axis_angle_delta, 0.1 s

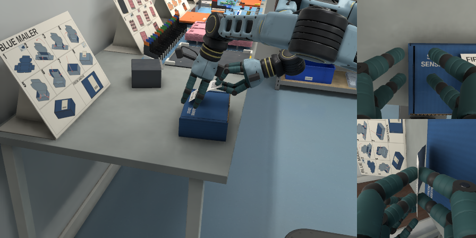R 524 -16 133, 91 4 -41, -40 -3 -91, 0, tips 19 -4 131, 19 7 130, -19 6 130, -19 -5 129. L 592 102 124, 31 1 -95, 5 -100 1, 27, tips 19 21 131, 19 -22 131, -19 -21 131, -19 21 131. Base. Camera 445 1103 592, 16 -87 -47, -98 -20 4

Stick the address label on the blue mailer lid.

right position: -0.6 0.2 -2.0; rotation: 0.88 -0.16 0.45 0.2; thumb: 0.0 1.0 -0.5; index: 0.0 -1.3 -0.7; middle: 0.0 -1.3 -0.7; ring: 0.0 1.1 -0.6
left position: 0.0 -0.1 0.0; rotation: 0.92 -0.33 -0.23 0.1; gripper: 2.7; thumb: 0.0 0.0 0.0; index: 0.0 0.0 0.0; middle: 0.0 0.0 0.0; ring: 0.0 0.0 0.0
base: 0.0 0.0 0.0
